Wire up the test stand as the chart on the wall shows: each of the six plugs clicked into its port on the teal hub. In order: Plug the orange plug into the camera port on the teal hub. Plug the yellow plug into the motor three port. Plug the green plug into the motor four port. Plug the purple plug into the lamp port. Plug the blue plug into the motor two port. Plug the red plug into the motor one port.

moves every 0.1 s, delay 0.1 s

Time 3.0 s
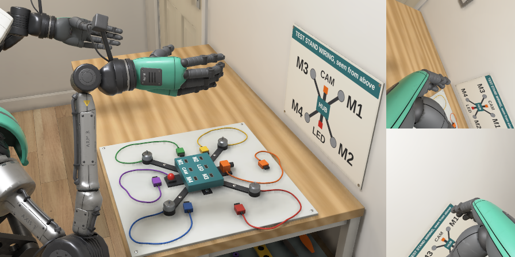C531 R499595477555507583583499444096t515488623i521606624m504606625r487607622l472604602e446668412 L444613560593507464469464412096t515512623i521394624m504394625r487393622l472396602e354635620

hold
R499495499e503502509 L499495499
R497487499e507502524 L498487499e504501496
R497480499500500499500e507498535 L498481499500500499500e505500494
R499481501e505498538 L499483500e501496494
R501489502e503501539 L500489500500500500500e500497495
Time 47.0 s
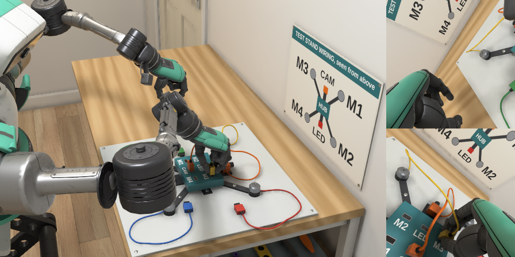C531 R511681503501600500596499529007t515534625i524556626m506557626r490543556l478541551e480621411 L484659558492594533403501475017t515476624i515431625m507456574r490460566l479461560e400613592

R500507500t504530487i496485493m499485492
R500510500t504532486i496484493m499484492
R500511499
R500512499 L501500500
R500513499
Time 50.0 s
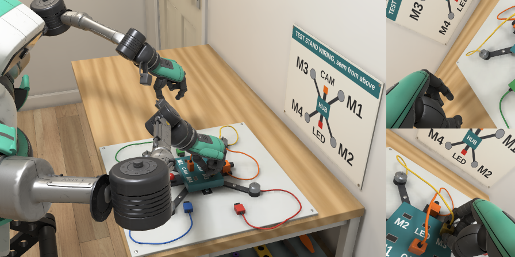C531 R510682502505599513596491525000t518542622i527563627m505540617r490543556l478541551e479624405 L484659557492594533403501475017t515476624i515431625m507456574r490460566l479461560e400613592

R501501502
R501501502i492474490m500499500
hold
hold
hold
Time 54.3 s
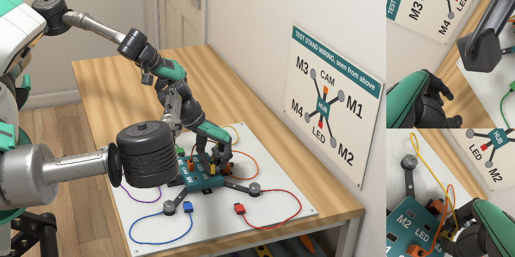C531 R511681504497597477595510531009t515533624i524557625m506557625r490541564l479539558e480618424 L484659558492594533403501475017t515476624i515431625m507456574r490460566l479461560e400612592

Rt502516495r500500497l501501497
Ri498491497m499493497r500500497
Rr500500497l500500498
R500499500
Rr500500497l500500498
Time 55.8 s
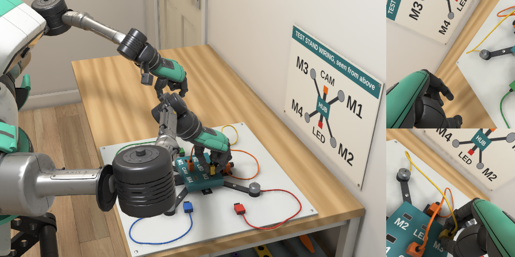C531 R511681502502600504595496531008t515534624i524557626m506557625r490543556l478542551e480622408 L484659558492594533403501475017t515476624i515431625m507456574r490460566l479461560e400612592

R499507500
R499508500
R499507500
hold
hold
R500506499503502502500t505528488i497485494m500488495e500501498
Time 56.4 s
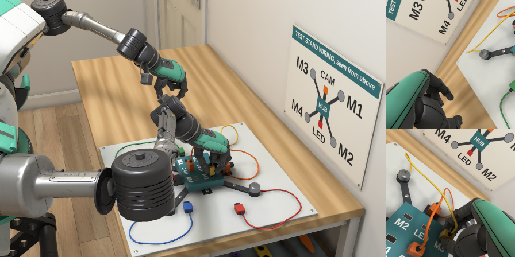C531 R511681503503600505595496531008t515534624i524557626m506557625r490543556l478542551e480622408 L484659558492594533403501475017t515476624i515431625m507456574r490460566l479461560e400612592

R501505498505503503500t505531486i497483493m500487494
R501506498504502502500
R500507500i496483492m499486493
R499508501
R499510501
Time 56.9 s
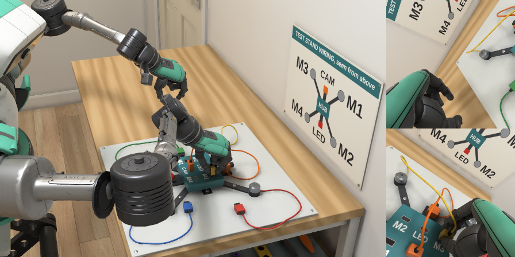C531 R512681502501599511596496527007t515535624i525556626m507557625r490543556l478542551e479622406 L484659557492594533403501475017t515476624i515431625m507456574r490460566l479461560e400613592

R499512500
R500513500
R500513500
R499514500
hold
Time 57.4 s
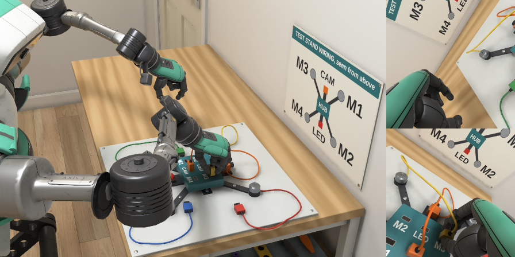C531 R512682502502599511596495527007t515535624i525556625m507557624r490543556l478542551e479623406 L484659557492594533403501475017t515476624i515431625m507456574r490460566l479461560e400613592

R500514500
hold
hold
R499515500
R499516499
R499517499499500502500
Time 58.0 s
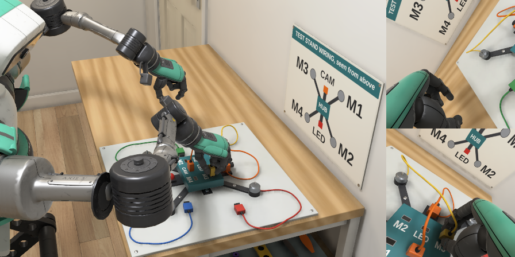C531 R511682502502599511596495527007t515535624i525556625m507557624r490543556l478542551e479623406 L484659557492594533403501475017t515476624i515431625m507456574r490460566l479461560e400613592

R499518499
R499515500
hold
hold
hold
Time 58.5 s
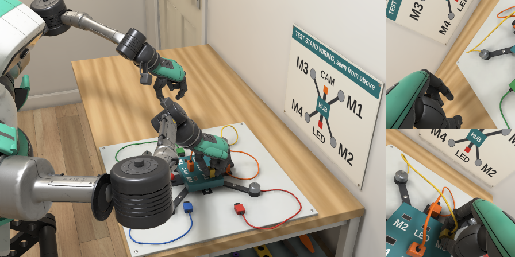C531 R511683502501599512596496527007t515535624i525556625m507557624r490543556l478542551e479624406 L484659557492594533403501475017t515476624i515431625m507456574r490460566l479461560e400613592

R499510500t503530487i496485494
R499506500
R499503500
R499501500
R499501501
R499501501
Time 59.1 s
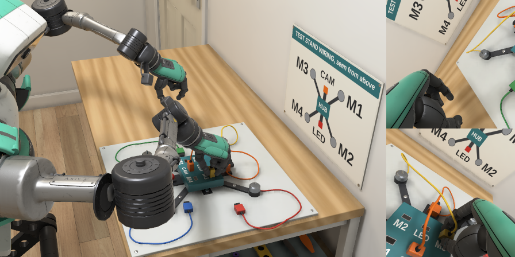C531 R511683502500599511596497527007t515535624i525556626m507557625r490543556l478542551e480624406 L484659558492594533403501475017t515476624i515431625m507456574r490460566l479461560e400613592

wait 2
Rt502515495i497492497m499493497
R499502500t501500500i500499500m500499500
Rt500499500i500501500m500501500
R499501500t500499500i501502500m500502500
R499498500t500499500i500502500m500502500
R500493500t500498500i500502500m500502500 L500501499
R501483499t500492500i499510499m500508500r500500503l500499503e498489497 L502507494
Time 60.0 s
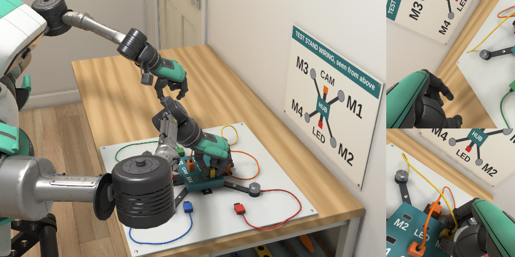C531 R511682502500599510596497528013t515532624i526560626m508560625r490543556l478542551e479623406 L484659558492594533403501475017t515476624i515431625m507456574r490460566l479461560e400613592

R502475496t500494500i499509499m499507500r500499504 L504514487
R502477495498498502500i499506500r500497505l501498506 L506521480
R503484496495495505500i499501500r500498505l500499504 L508527475
R504485497493492508500r500500504l500500503 L510530472
R504484497492491509500r500501503l500500502 L510530471
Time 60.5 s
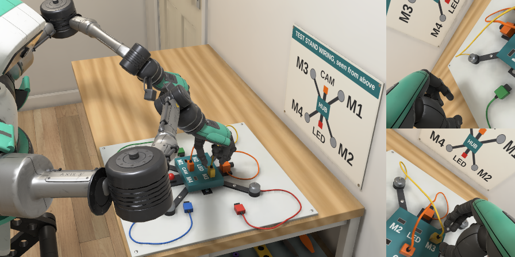C531 R512671500495600506594503533026t515526624i524568625m507567625r490540562l478540557e478617405 L488670548492594533403500474017t515476624i515431625m507456574r490460566l479461560e411615587

R504483497491490510500r500500502 L508529474
R503482498491490510500r500500502 L506527479
R503482500491490510500l501500501 L504523486
R503484502491490510500r500499501 L502516493
R503485506492490510500r500499501 L501508497
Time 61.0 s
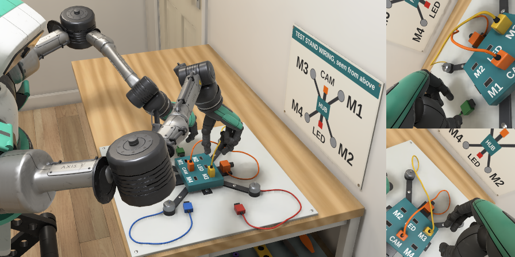C531 R513662499477596487584527548027t515526624i524567625m507567625r490541565l479540559e479614413 L491684537492594533403500474017t515476624i515431625m507456574r490460566l479461560e421619581

R502487511492490509500l500499501
R502490515491489509500
R501492516491489509500
R501494516492491509500
R501495514492492509500
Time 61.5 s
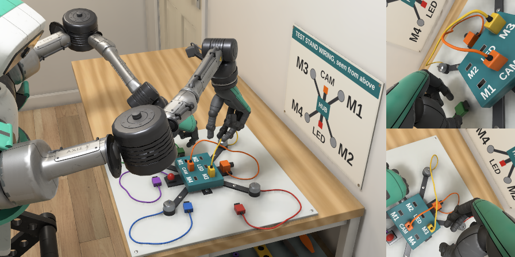C531 R514656505464587467566549557027t515526624i524567625m507567625r490540566l479539560e478613434 L492685536492594533403501474017t515476624i515431625m507456574r490460566l479461560e422620581

R501496510493492507500
R500496507495494505500
hold
R500499500499499501500
R501500499
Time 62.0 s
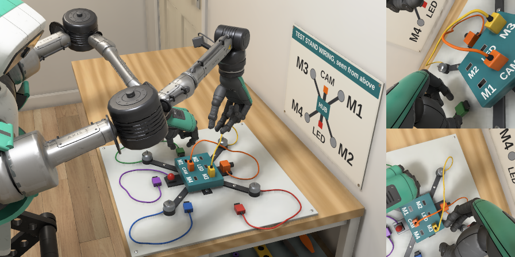C531 R514654509459580456554560559027t515526624i524567625m507567625r490540566l479539560e474614447 L492685537492594533403501474017t515476624i515431625m507456574r490460566l479461560e422620581

hold
hold
L499503499
L498506498
L498509498500500501500
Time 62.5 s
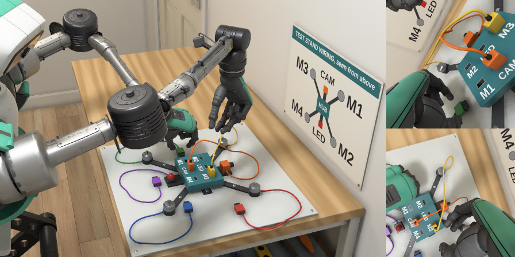C531 R514654509459579455554561559027t515526624i524567625m507567625r490540566l479539560e474614448 L491687536492594533403501474017t515476624i515431625m507456574r490460566l479461560e422620581

L499510499
L500509500
L500506500
L500503500
hold
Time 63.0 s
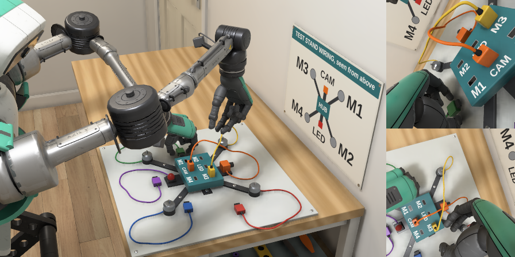C531 R514654509459580455554561559027t515526624i524567625m507567625r490540566l479539560e474614448 L491690536491594533403500474017t514476624i515431625m507456574r490460566l479461560e423622581

hold
Rt500498500i500503500m500502500 Lt501497500i500502500
Lt501495500i500504500
Rt500498500m500502500
Lt501494500i501505500
Lt501495500i501505500
Lt501495500i501505500
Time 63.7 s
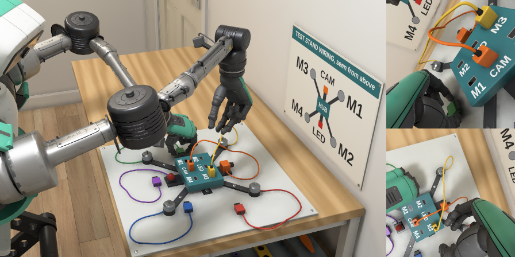C531 R514654509459580455554561559031t515524624i524570625m507570625r490540566l479539560e474614448 L491690536491594533403500474011t514471625i515433626m507456574r490460566l479461560e423622581

Lt501495500i501506500
Lt501495500i501507500
Lt501496499i501506499
Lt501488496i502514495m500500498r500500498l500500498
Lt502481493i504521492m500500497r500500497l500500497
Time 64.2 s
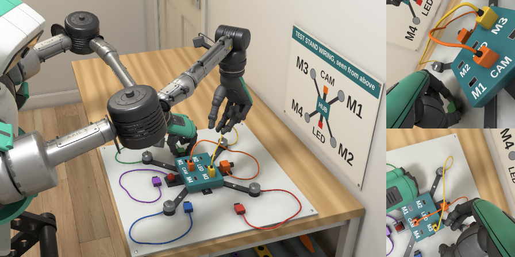C531 R514654508459580455554561559031t515524624i524570625m507570625r490540566l479539560e474614448 L492690536492594533403501474007t515468625i515435626m507456574r490460566l479461560e423622581

Lt502478492i504522491
Li504522492m500500497r500500497l501500497
Lm500500497r500500497
Lm500500497l501499498
Lt503478492m500500497r500500497l500500498
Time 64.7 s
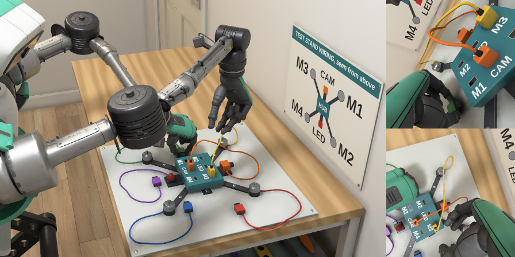C531 R514654509459580455554561559031t515524624i524570625m507570625r490540566l479539560e474614448 L491690536492594533403501474005t514467624i516437626m507456569r490460561l479461555e423622581

hold
L499501500m500500497r500499497l500500498
L499498499
L499492499503503500500m500500497l500499498
L499485498506506498500t503482493i502519493m500500497r499499499
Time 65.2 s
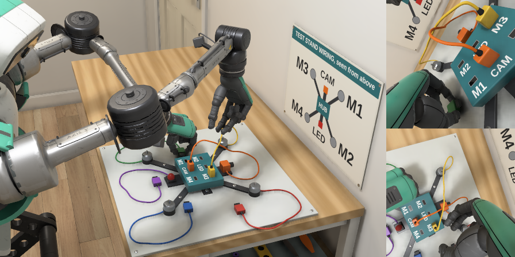C531 R514654509459580455554561559031t515524624i524570625m507570625r490540566l479539560e474614448 L491690536491594533403500474005t515467624i516437626m507456566r490460558l479460553e423622581

L499482497509509498500t502488496i500513496l500499499
L500481496511511498500t502490497i500511497m500499498r500499499l500499499
L501482494512512497500r500498499l500499499
L502482492512512497500
L502483490512512497500e504484492
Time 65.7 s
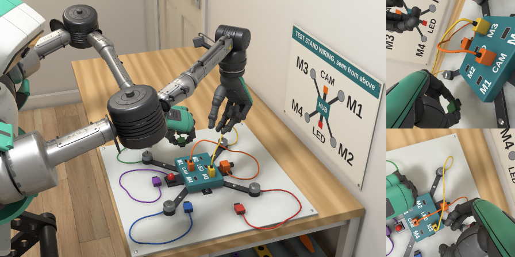C531 R514654509459580455554561559031t515524624i524570625m507570625r490540566l479539560e474614448 L492679534504586551400508494007t515468624i515436626m507455562r490458556l478459551e423615579

L502485489512512497500e505484490
L503486487512512497500e506489490
L504488485512512497500
L505489485512513497500
L505490485512513497500
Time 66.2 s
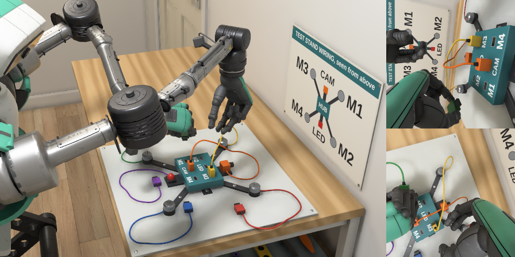C531 R514654509459580455554561559031t515524624i524570625m507570625r490540566l479539560e474614448 L494671528522571567403512519007t515468624i515436626m507455562r490457556l478459551e427608573

L505490485512512497500
L505490485512512497500
L504490485513512497500
L504490485513512497500
L505490485512513497500
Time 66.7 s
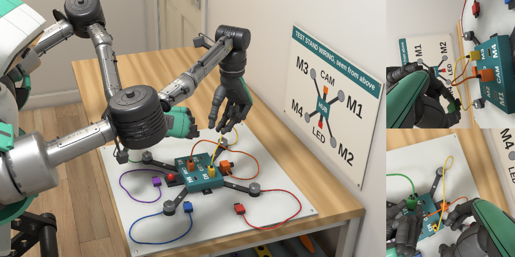C531 R514654509459580455554561559031t515524624i524570625m507570625r490540566l479539560e474614448 L498665520542552574411510544007t516468624i515436626m507455562r490457556l478459551e430603566

L505491486511513497500
L504491487511511497500
L503492489511510498500
L502494492509509498500
L501496494507508498500
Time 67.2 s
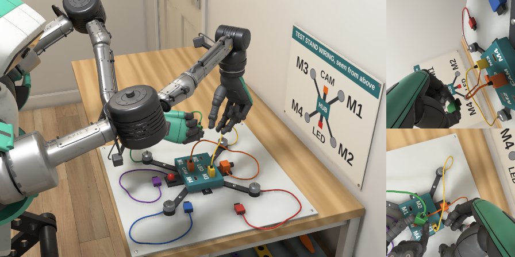C531 R514654509459580455554561559031t515524624i524570625m507570625r490540566l479539560e474614448 L501660513560534572423502563007t516468624i515436626m507455562r490457556l478459551e430599563

Lt500490497i502511497
hold
L500500500
hold
R499500501t500503500i500498500m500497500
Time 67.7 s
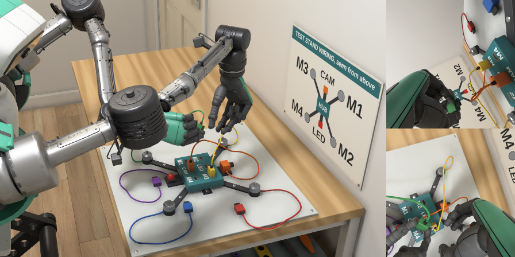C531 R514654509459580455554561559031t515524624i524570625m507570625r490540566l479539560e474614448 L501659512564529571426500567007t515468624i515436626m507455562r490457556l478459551e430598562

R494500505i500499500m500499500
R489501509499499499500t501510498i499496499m500496499r500501498l500501498
R485502512t500501500i500499500m500499500r500501500l500501500
R483503513499498500500t500507499i500497500m500496499r500500499l500500499e497497506
R484504510499498500500t499497501i500500501m500500501r500500501l500500501
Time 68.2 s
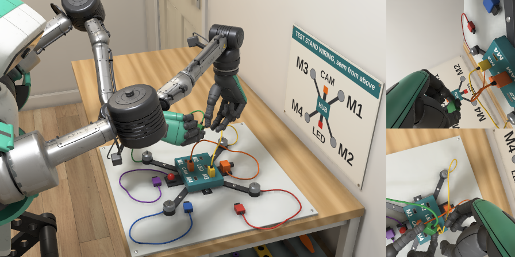C531 R509655513460579454553561559022t515530624i523567625m507567625r490541566l478540559e473613450 L501659512564530571426501567007t515468624i515436626m507455562r490457556l478459551e430598562

R486505506498499500500t500503500i500499500m500498500
R491506502499499500500t500496501m500501501
R494506499499499500500
Rm500501500
hold
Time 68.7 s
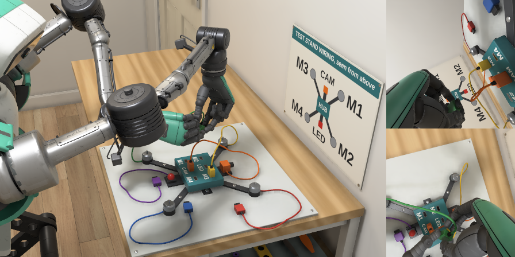C531 R504658515462578451552562559023t515528624i524566625m507566626r490541566l478539560e473614449 L501659512564530571426500567007t515468624i515436626m507455562r490457556l478459551e430598562

hold
hold
R500501500t500502500m500499500
Rt500506500i500496500m500495500
hold
Rt500505500i500496500m500495500
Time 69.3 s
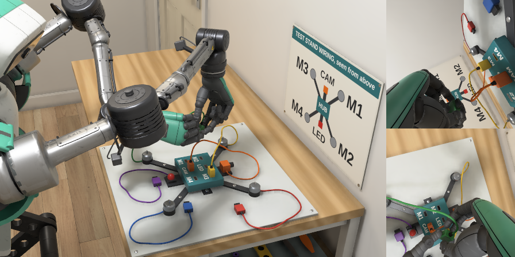C531 R504658515462578451552562558016t515532625i524563625m507562625r490541566l478539560e473614449 L501659512564530571426501567007t515468624i515436626m507455562r490457556l478459551e430598562

Rt500505500i500496500m500495500
Rt500505500i500496500m500495500
Rt500500499i500496501m500499500
Rt500499499i500496500
Rt500506498i500499499m499497498
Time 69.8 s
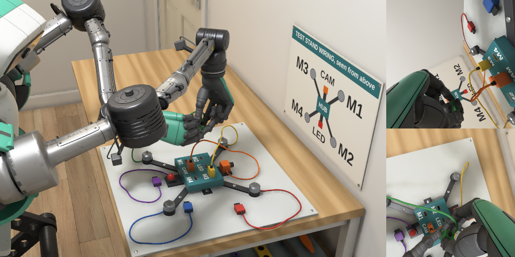C531 R504658515462578451552562558011t515533625i524559626m507560626r490541566l478539560e473614449 L501659512564530571426501567007t515468624i515436626m507455562r490457556l478459551e430598562

Rt501512497i499498498m499494498r500500498l501500499
Rt501517496i499496498m499493498r500500497l501500497
Rt502520493i498492497m500490496 Lt500495499i501507499
Rt502521492i499491497m500489495r500500497 Lt500499500i500501500
Rr500500497l500500498 Lt500501500i500499500
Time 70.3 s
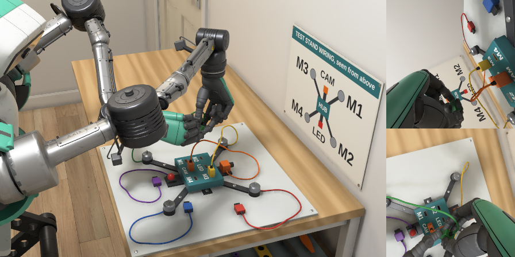C531 R504658515462578451552562558008t515536624i523559625m507559626r490540563l479540557e473614449 L501659512564530571426501567008t515469625i516436626m507455562r490457556l478459551e430598562

Rl500500498 Lt500501500i500498500
Rr500500497l501501498 Lt500502500i500498500
Rl501501498 Lt500502500i500497500
Rr500501497l500501498 Lt500505499i500496499m500501504r500501502l500501501
Lm500502507r500502506l501502505
Ri498490497r500501498l500500498 Lt500503500i500499500m499501508r500501505l500501504
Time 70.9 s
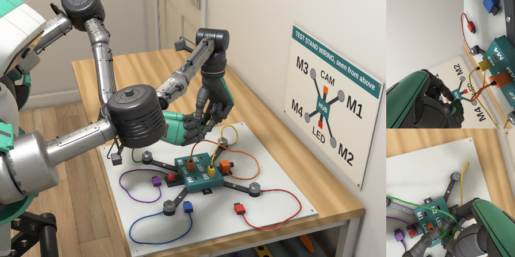C531 R504658515462578451552562558008t515536624i524559625m507559626r490541559l479541553e473614449 L501659512564530571426501567014t515473624i515432626m507456564r490458557l478459551e430598562

Lm499501507r500501503l500501503
Rr499501498l500501498 L498499498m500500505r500500502l500500502
L496498495m500500502r500500502
L492496491m500499502r500500502l501500502
L486493484r500500502
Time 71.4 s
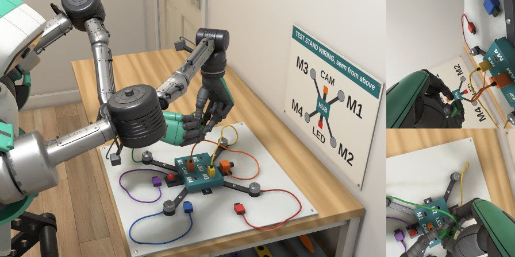C531 R504658515462578451552562558008t515536624i524559625m507559626r490542556l478542551e473614449 L500659510564530571426500567016t515475624i516431626m506457573r490459562l478460556e430598561

L481490486499499501500r500500502l500500502
L477489497497496504500m500500501r500500502l500500502
R500501500501501499500 L474488507494493506500
R501504500503503496500 L472487512491491509500r500501501
R501507498505506493500 L472485513490489510500r500501501
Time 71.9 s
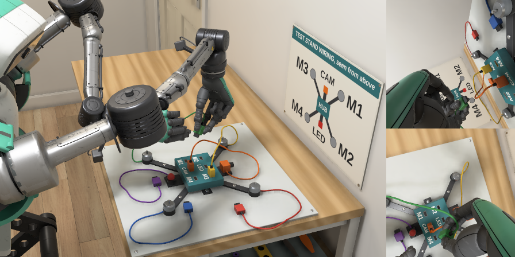C531 R504659515462579452554561558008t515536624i524559625m507559626r490542556l478542551e474614447 L488654509557539572422500562016t515475624i516431626m506456574r490459565l478461559e426594564

R498510492506509491500 L473485513489488511500
R495513487507510490500 L473485514489488511500
R493513486508510489500 L473484515489489511500
R492513486508510489500 L474484517489489511500
R491513486507510490500e503497469 L475483519489488511500
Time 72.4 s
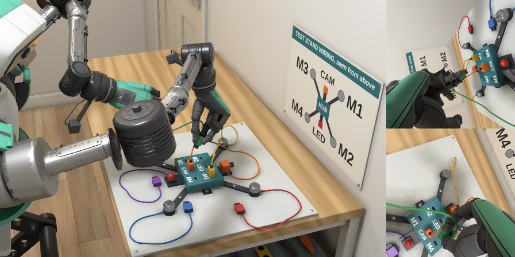C531 R502665510471590468573542554008t515536624i524559625m507559626r490542556l478542551e479614428 L472647516532563571412494546016t515475624i516431626m506456574r490460566l478461559e414593575

R491513486507510490500e501497471 L478483520489488511500
R492512486508511489500e500498475 L482483523489488511500
R492512486508511489500e499498478 L490483527489488511500
R491514486507510489500 L501486531489488511500
R492513488507510490500 L513491532490488511500
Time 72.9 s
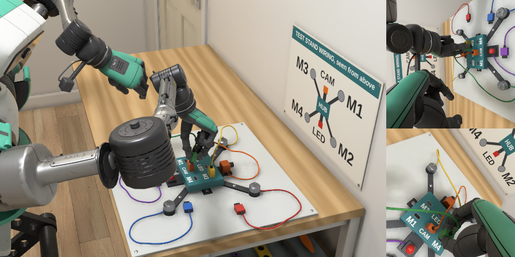C531 R498673503486598486589518541008t515536624i524559625m507559626r490542556l478542551e479613414 L462639529504580559406483529016t515475624i516431626m506456574r490460566l478461559e401597586

R493511489507510490500 L523498529490489511500
R494510490506509491500 L528504525490489511500
R495508493505507493500 L530507522490489511500
R497505496503505495500 L531509519490489510500
L532511516489489510500
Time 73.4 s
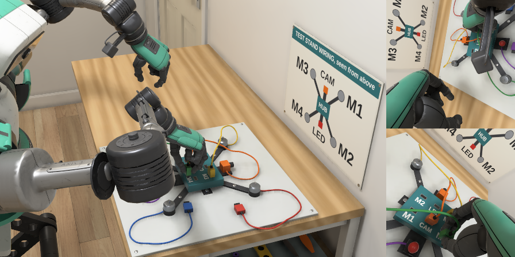C531 R496679499502600498596499527008t515536624i524559625m507559626r490542556l478542551e479614409 L474639542474588539407466514016t515475624i516431626m506456574r490460566l478461559e406602586

L533512514489489510500
L534512512490489510500
L533512510490489509500
L530511509491490509500
L526509507492491508500
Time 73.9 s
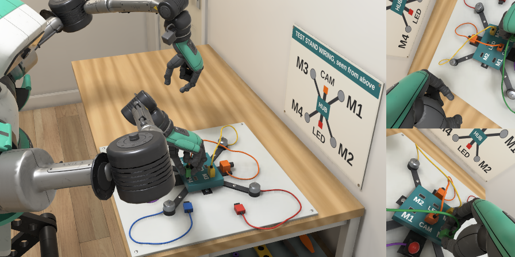C531 R496679498503600498597498525008t515536624i524559625m507559626r490542556l478542551e479614410 L491646547451586513414450504016t515475624i516431626m506456574r490460566l478461559e421607578

R499499500501500500500 L520507505493492506500
L513505504495494504500
hold
L501500500
hold
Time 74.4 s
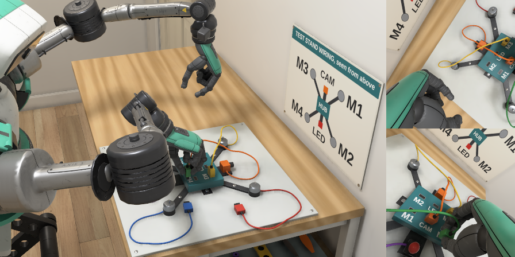C531 R496679498503600499597498525008t515536624i524559625m507559626r490542556l478542551e479614409 L499649549442582500418442501016t515475624i516431626m506456574r490460566l478461559e427610573

R500500500
hold
hold
R504499501500499499500
R509499501500498499500
R511499501500498499500
